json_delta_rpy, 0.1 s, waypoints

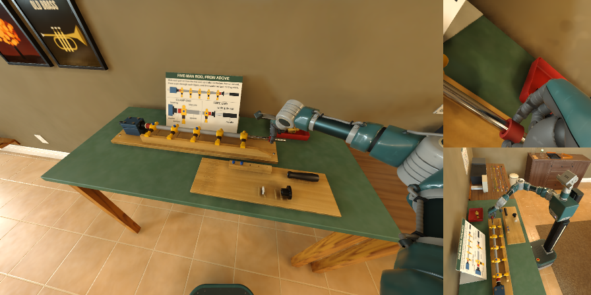R 667 -241 73, 0 -2 -100, 98 -19 0, 12, tips 15 28 125, 15 65 125, 6 44 69, -10 41 61, -22 40 55. Base. Head 0 44. Camera 136 -5 530, 72 0 -70, 0 -100 0

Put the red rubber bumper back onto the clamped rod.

{"arm": {"position": {"x": 13.8, "y": 78.4, "z": 1.0}, "rotation": {"roll": 0.6, "pitch": 0.4, "yaw": 1.1}, "grip": 0.00, "thumb": {"thumb_x": 0.3, "thumb_y": 6.3, "thumb_z": -1.2}, "index": {"index_x": 0.4, "index_y": -6.6, "index_z": -1.5}, "middle": {"middle_x": -0.1, "middle_y": -0.1, "middle_z": 0.2}, "ring": {"ring_x": -0.2, "ring_y": 0.2, "ring_z": 0.0}, "little": {"little_x": 0.6, "little_y": 0.0, "little_z": 0.3}}, "base": {"forward": -0.2, "left": 0.5, "turn_left": 0.0}, "head": {"pan": -0.2, "tilt": 0.0}}
